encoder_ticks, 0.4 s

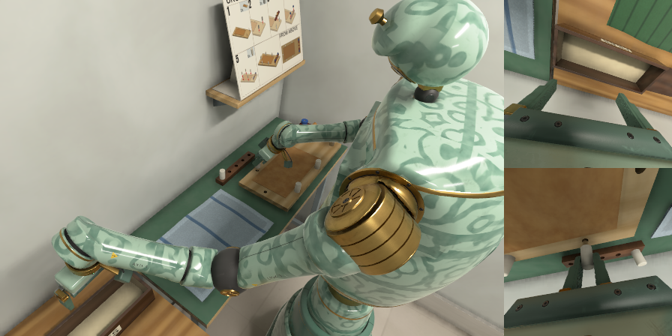R joints 15 38 -36 100 38 -76 66, 469 -283 70, 51 -4 -86, 9 100 0, 20. L joints 38 5 28 81 39 -126 16, 530 419 179, 26 -1 -97, 0 100 -1, 110. Torso joints 448. Base. Camera 67 578 882, 33 -67 -67, -87 -49 6
2220,2482,1640,3189,2481,1184,2797,20,2482,2104,2367,2965,2497,612,2226,110,448,0,0,2048

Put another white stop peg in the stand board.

2217,2476,1635,3169,2465,1209,2790,0,2482,2104,2368,2966,2497,612,2226,110,448,0,0,2048
